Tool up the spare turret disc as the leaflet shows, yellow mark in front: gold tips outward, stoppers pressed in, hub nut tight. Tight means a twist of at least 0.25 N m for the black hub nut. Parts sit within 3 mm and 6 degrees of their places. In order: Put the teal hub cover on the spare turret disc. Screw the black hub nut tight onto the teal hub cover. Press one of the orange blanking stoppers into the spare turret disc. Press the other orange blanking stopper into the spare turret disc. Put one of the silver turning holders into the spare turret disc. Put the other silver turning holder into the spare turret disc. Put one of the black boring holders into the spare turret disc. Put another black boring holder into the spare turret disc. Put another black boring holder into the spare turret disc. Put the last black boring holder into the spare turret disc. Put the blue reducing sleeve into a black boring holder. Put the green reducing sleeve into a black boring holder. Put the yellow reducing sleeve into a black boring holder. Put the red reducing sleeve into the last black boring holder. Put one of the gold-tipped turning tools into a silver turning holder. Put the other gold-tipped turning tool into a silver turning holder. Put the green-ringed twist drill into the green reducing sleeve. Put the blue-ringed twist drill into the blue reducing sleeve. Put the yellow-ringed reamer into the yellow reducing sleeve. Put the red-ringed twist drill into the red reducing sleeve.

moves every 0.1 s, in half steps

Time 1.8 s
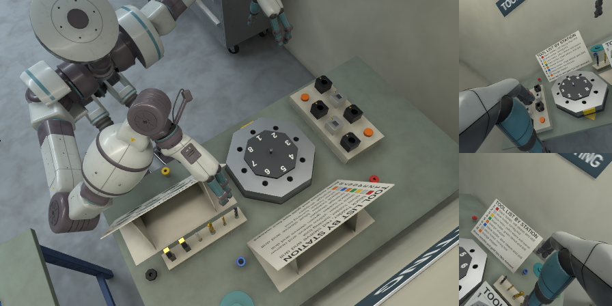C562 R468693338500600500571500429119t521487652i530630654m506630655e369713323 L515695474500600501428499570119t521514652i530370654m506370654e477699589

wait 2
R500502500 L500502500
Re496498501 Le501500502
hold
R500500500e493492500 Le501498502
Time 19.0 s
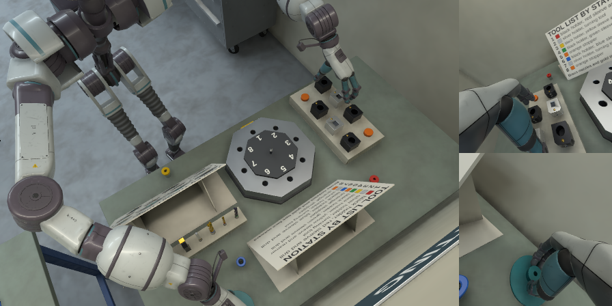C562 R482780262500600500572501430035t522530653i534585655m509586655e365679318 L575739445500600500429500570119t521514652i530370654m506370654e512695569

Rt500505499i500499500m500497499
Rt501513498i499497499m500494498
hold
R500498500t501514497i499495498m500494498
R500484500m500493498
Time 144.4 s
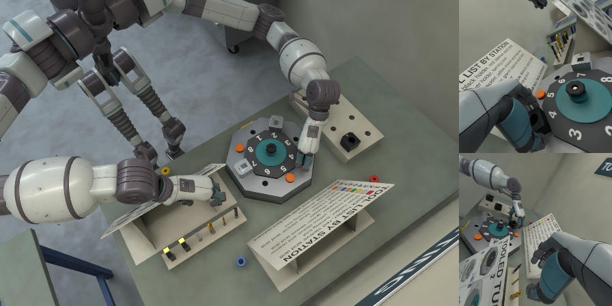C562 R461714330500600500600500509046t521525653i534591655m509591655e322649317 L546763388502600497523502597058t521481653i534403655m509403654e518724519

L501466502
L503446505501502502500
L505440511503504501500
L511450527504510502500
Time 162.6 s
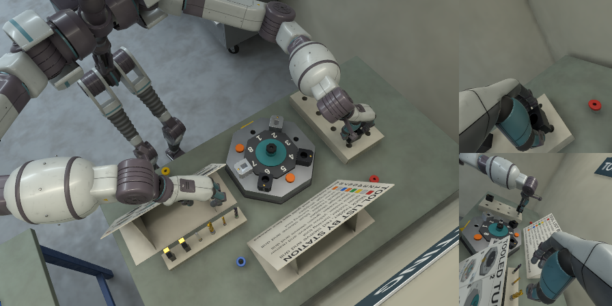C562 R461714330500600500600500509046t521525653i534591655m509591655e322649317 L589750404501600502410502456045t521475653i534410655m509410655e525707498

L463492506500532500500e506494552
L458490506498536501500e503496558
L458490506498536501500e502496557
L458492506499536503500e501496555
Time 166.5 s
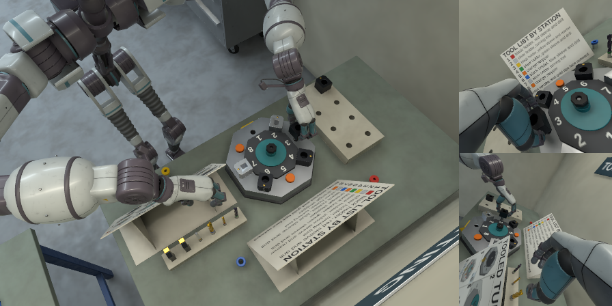C562 R461714330500600500600500509046t521525653i534591655m509591655e322649317 L542752410504600500447502585045t521475653i534411655m509410655e521700548

L498500501
L498506501
L498514501e500500500
L500520500e500502500
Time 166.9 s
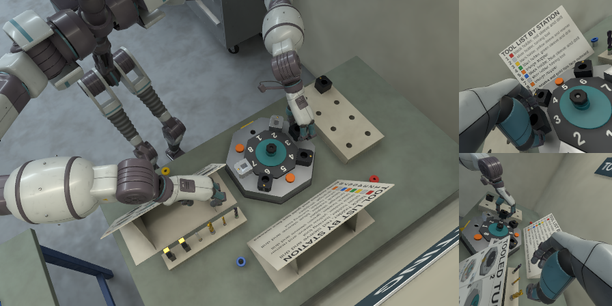C562 R461714330500600500600500509046t521525653i534591655m509591655e322649317 L542755410505600500447502585045t521475653i534411655m509410655e520700548

L500530500e497508499
L498536501e497512499
L498528501e497508499
L498518501e498506501
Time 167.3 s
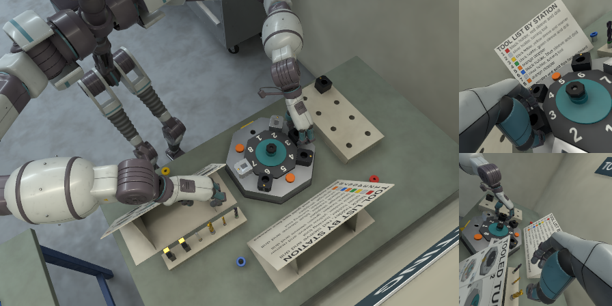C562 R461714330500600500600500509046t521525653i534591655m509591655e322649317 L542762410505600500447502585045t521475653i534411655m509410655e520703548

hold
L498498501
hold
hold
L498500501500498500500t501484497i499508498m499508497
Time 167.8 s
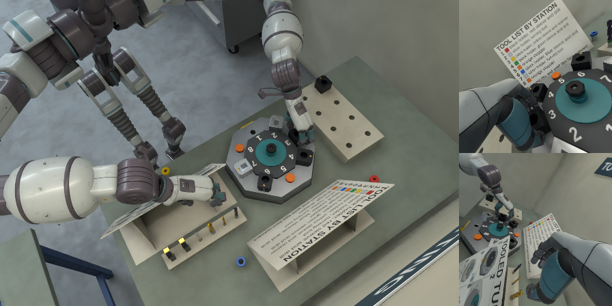C562 R461714330500600500600500509046t521525653i534591655m509591655e322649317 L542763410505600500447502585045t521475653i534411655m509410655e520703548

Lt500494499i500503499m500503499
Lt500501500i500499500m501500500
L500500500m501500500
Lt500501500m500499500
Lt500501500i500499500
Lt501503500i500497500m499497500
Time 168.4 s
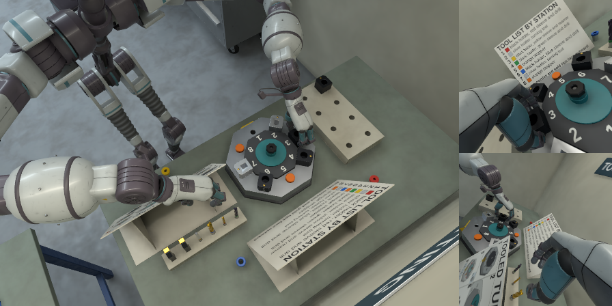C562 R461714330500600500600500509046t521525653i534591655m509591655e322649317 L542763410505600500446502584050t521478653i534408655m510408655e520703548

Lt501506500i500493500m499494500
Lt501504500m500495500
Lt500501500i500497500
hold
hold
Lm500501500
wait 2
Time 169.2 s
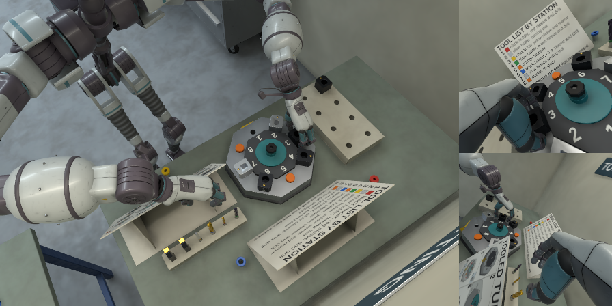C562 R461714330500600500600500509046t521525653i534591655m509591655e322649317 L542763410505600500446502584058t521481653i534402655m509403655e520703548

L500484500
L501466502
L502452503500502500500
L504450507500506500500
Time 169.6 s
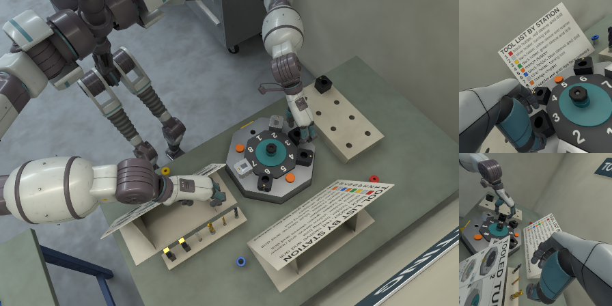C562 R461714330500600500600500509046t521525653i534591655m509591655e322649317 L542755411505600500447502585058t521481653i534402655m509403655e520701549

L508464516501514502500
L515484529501520502500
L521496542501528502500
L525500548501534502500
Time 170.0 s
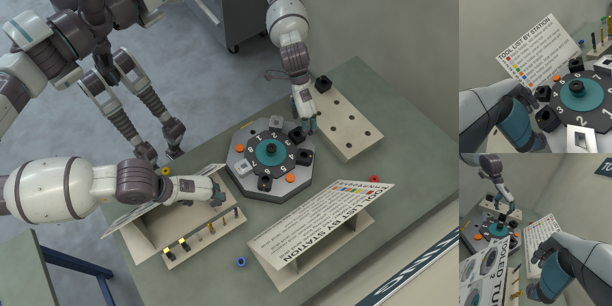C562 R461714330500600500600500509046t521525653i534591655m509591655e322649317 L546752418504600501462501593058t521481653i534402655m509403655e519696554

L530500552501536502500
L528500553499536503500
L527498551499536503500
L530498552501538502500
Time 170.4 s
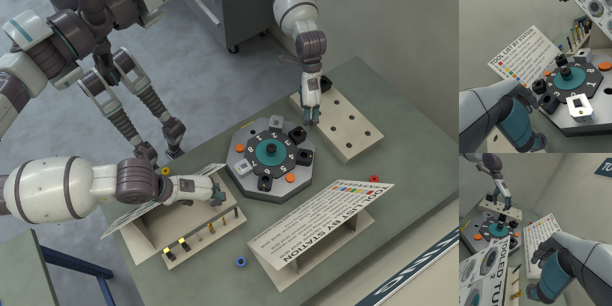C562 R461714330500600500600500509046t521525653i534591655m509591655e322649317 L551752429503600500489501599058t521481653i534402655m509403655e516692563

L530500552501538502500e494484516
L528502553502536503500
L527500551502536503500
L527502551502538503500
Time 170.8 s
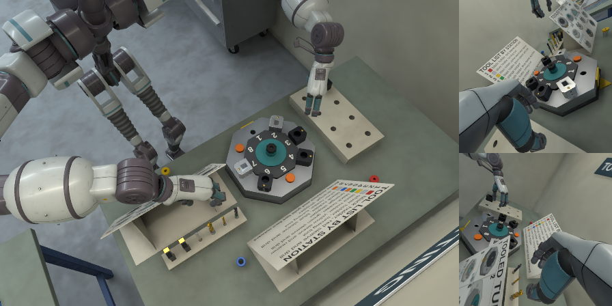C562 R461714330500600500600500509046t521525653i534591655m509591655e322649317 L557752440502600499517500599058t521481653i534402655m509403655e515690566

L528502553501538502500
L528502553501538502500
L527502551504536502500
L527500551504536502500
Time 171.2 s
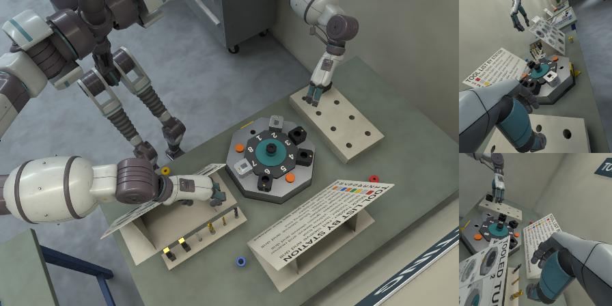C562 R461714330500600500600500509046t521525653i534591655m509591655e322649317 L563752451501600499543500590058t521481653i534402655m509403655e515690565

L527500551503538501500
L526502553503538501500
L526502553504538502500e512502478
L528500553504536502500e512500478
